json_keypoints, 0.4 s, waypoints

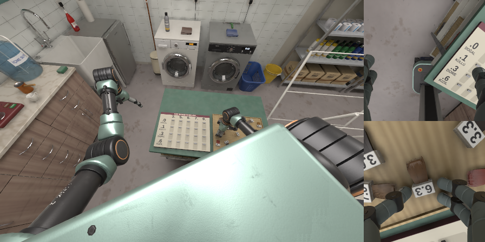R 341 -432 23, 0 0 -100, -64 77 0, 34, tips 0 -26 146, 12 25 147, -12 25 147. L 614 91 252, 0 0 -100, 0 -100 0, 126, tips 0 75 145, 12 -74 147, -12 -74 147. Base. Head -24 60. Camera 114 -28 830, 45 -20 -87, -41 -91 0
{"right": {"points": [341.7, -432.1, 142.7, 358.7, -452.4, 22.6, 324.3, -411.0, 22.8], "thumb": [0.0, -26.1, 145.6], "index": [11.5, 24.9, 146.6], "middle": [-11.5, 24.9, 146.6]}, "left": {"points": [614.6, 91.3, 371.7, 614.4, 18.3, 251.6, 614.2, 164.4, 251.7], "thumb": [0.0, 75.1, 145.4], "index": [11.5, -74.1, 146.5], "middle": [-11.5, -74.1, 146.5]}, "base": [0.0, 0.0, 0.000], "head": [-0.419, 1.048]}

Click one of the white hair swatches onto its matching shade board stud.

{"right": {"points": [341.2, -432.0, 145.6, 354.8, -448.1, 25.4, 326.7, -414.3, 25.8], "thumb": [0.0, -21.6, 145.6], "index": [11.5, 20.4, 146.6], "middle": [-11.5, 20.4, 146.6]}, "left": {"points": [615.3, 91.1, 371.5, 615.1, 18.1, 251.5, 614.9, 164.2, 251.6]}, "base": [0.0, 0.1, 0.000]}
